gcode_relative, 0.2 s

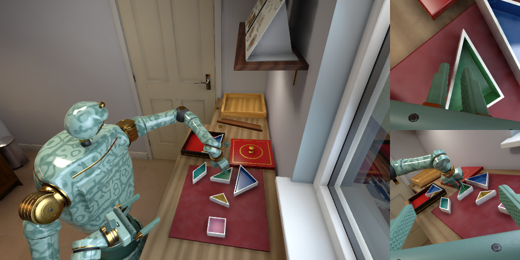R 398 -103 258, 40 91 -7, 89 -41 -20, 110. L 553 373 46, 22 26 -94, 77 -64 0, 17. Base. Camera 778 -472 903, -34 76 -56, 93 36 -7

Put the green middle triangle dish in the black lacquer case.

T2 G91 G1 X-0.3 Y-0.1 Z-8.7 A0.1 B-0.1 C-0.2 S17.4
